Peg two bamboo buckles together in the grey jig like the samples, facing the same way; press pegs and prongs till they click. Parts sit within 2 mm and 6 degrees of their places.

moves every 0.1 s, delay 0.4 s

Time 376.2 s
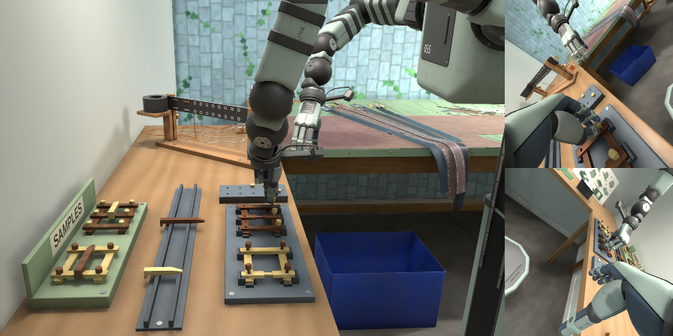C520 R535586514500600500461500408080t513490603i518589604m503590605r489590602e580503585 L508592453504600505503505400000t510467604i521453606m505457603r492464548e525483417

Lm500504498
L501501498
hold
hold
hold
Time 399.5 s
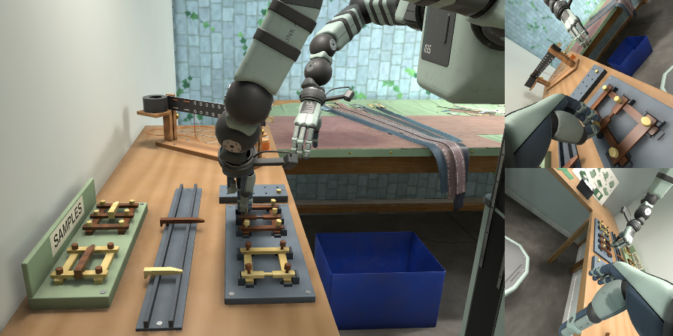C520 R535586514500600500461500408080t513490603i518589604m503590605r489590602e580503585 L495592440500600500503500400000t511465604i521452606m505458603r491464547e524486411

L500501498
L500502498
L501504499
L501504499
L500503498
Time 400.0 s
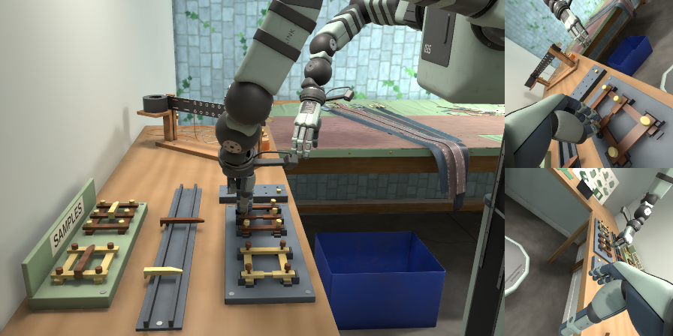C520 R535586514500600500461500408080t513490603i518589604m503590605r489590602e580503585 L495592440500600500503500400000t511464603i522452606m505458604r491464547e524486410

L500502498
hold
L500502498
hold
hold
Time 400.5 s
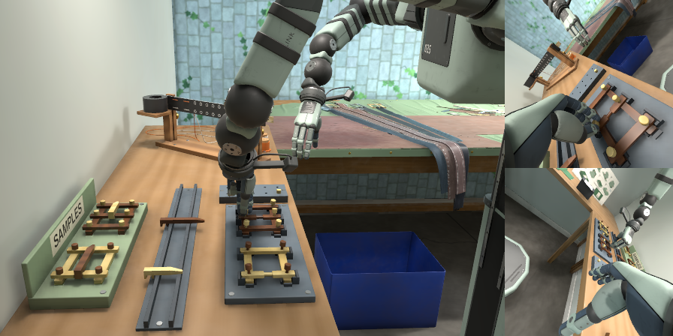C520 R535586514500600500461500408080t513490603i518589604m503590605r489590602e580503585 L495593440500600500503500400000t511464603i522452606m505458604r491464547e523487410

Lt502493497i498506498m500502499
Lt500499500i500501500m500501500
Lt500501500i500499500m500499500
hold
Lt500501500i499499500m500498500
hold
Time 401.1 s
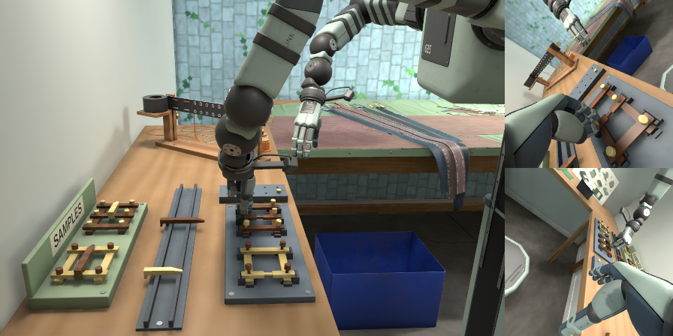C520 R535586514500600500461500408080t513490603i518589604m503590605r489590602e580503585 L495593440500600500503500400000t511464603i522452606m505458604r491464547e523487410

Lt500504500i499496499m500495500
Lt500507500i499495498m500490501r500501504
Lt501507500m500488501
Lt501505501i498498499r500501504
Lt501503501i499501500m500498501r500501504
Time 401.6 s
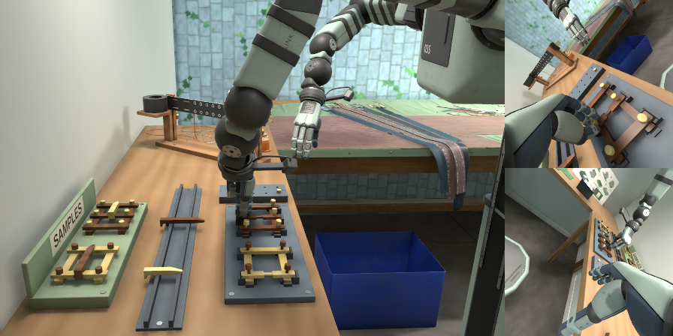C520 R535586514500600500461500408080t513490603i518589604m503590605r489590602e580503585 L495594440500600500503500400001t511466604i522449607m505456604r491464547e523487410

Lm501502501r500501504
L502497499r500501503
L501493499
L502490501
L503489504
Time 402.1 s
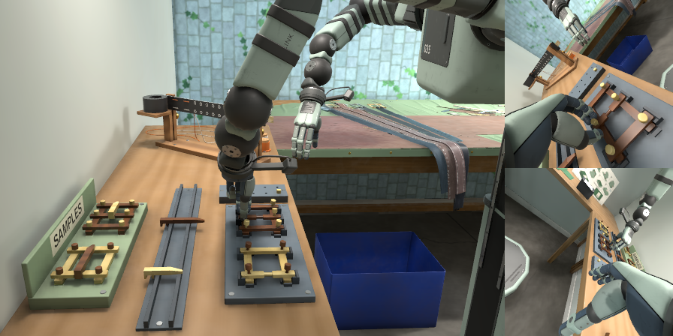C520 R535586514500600500461500408080t513490603i518589604m503590605r489590602e580503585 L495594440500600500503500400017t512474605i520445605m505445605r492465553e523487410

L508490513
L514492526
L520496537
L523498543
L524500545
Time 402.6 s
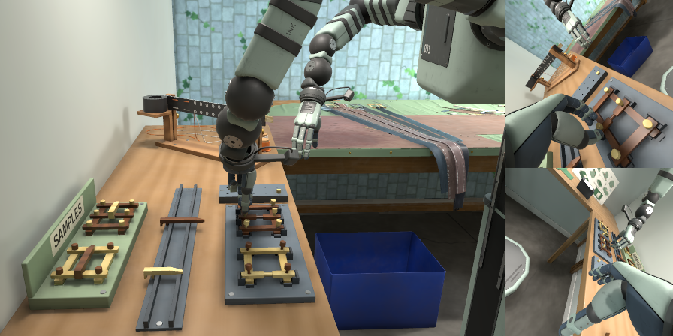C520 R535586514500600500461500408080t513490603i518589604m503590605r489590602e580503585 L495590441499600500503500400015t512474605i520446605m506447606r492466555e524484411

L523502544500499500500
L521505539
L517508530
L512509520
L507508511
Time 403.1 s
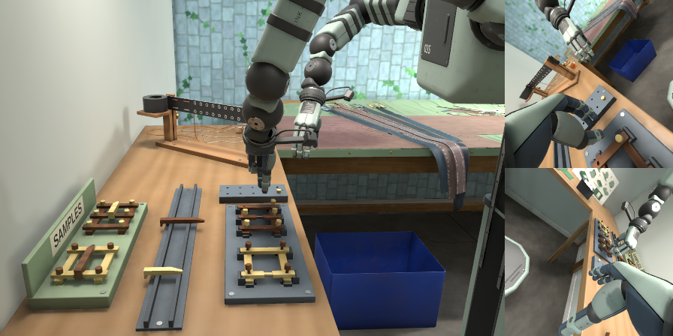C520 R535586515500600500461500408080t513490603i518589604m503590605r489590602e580503585 L506589462499600500503500400015t512474605i520446605m506447606r492466555e528479424

L503505504
hold
hold
hold
hold
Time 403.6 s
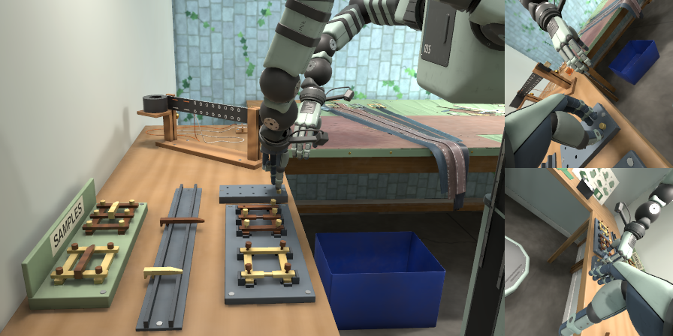C520 R535586515500600500461500408080t513490603i518589604m503590605r489590602e580503584 L512593475500600499504500400015t512474605i520446605m506447606r492466555e530482434

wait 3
L502501499
L502504499500501500500
L502506499
L501506499
L501505499
L501503499
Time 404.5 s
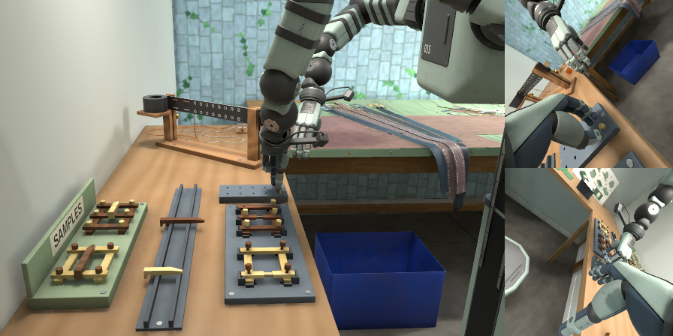C520 R535586514500600500461500408080t513490603i518589604m503590605r489590602e580503585 L512594475500600500504500400015t512474605i520446605m506447606r492466555e530483434

L501501499
L501500499
hold
Lm499500500
hold
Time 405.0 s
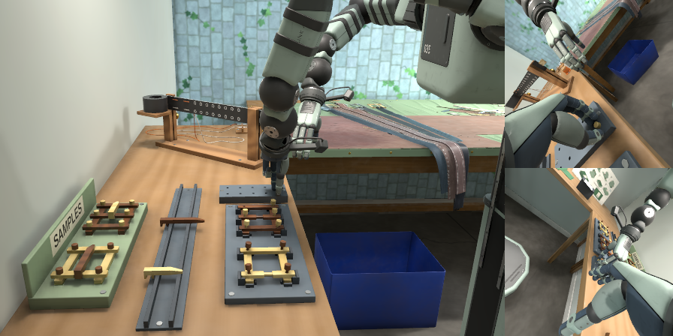C520 R535586514500600500461500408080t513490603i518589604m503590605r489590602e580503585 L512596475500600500503500400015t512474605i520446605m506447606r492466555e529485434

L501500499500501500500t500496500i500502501m500504500
L501501499500502500500t500494500i500504500m500505500
L501501499500502500500t500493500i500505500m500505500
Lt500492499i500506500m500506500
Lt500491499i500505500m500505500
Li500506500m500506500
Lt501493498i499502499m500501499
Lt501489496i499504498m500502498r500500499
Lt501487496m500502498r500500497
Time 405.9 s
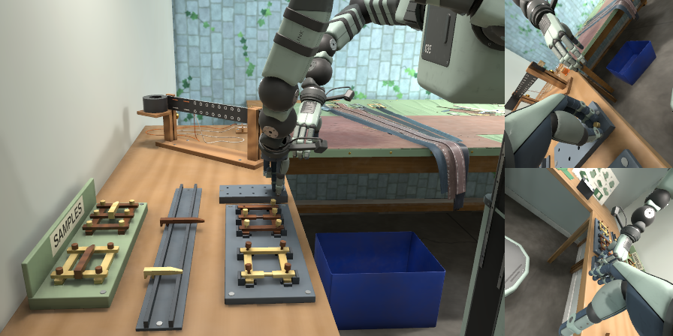C520 R535586514500600500461500408080t513490603i518589604m503590605r489590602e580503584 L513596475500600499501499400008t512472606i520451606m505453606r492466555e529486434

Lt501486496i499505499m500503499
hold
Lr500500498
L501500500
L501498500
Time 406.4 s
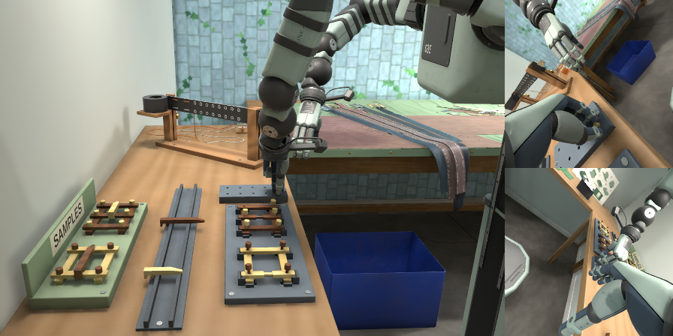C520 R535586514500600500461500408080t513490603i518589604m503590605r489590602e580503584 L513596475500600499501499400004t512472606i521453605m505456605r492466554e529485434

L501494499t502491497m500503498r500499498
L501488499
L500482499
L499479498
L496480493t502493498i498507497m500500501r500499499
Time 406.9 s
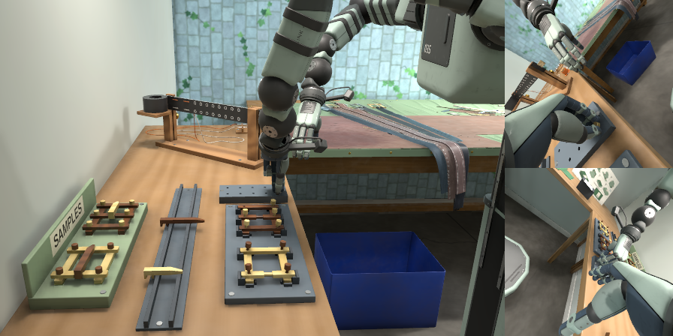C520 R535586515500600500461500408080t513490603i518589604m503590605r489590602e580503585 L513596475500600499501499400000t512467605i521453606m505457605r492466551e529485434

L490485485
L482490476
L477495470500499500500
L475500468
L476504469500499500500
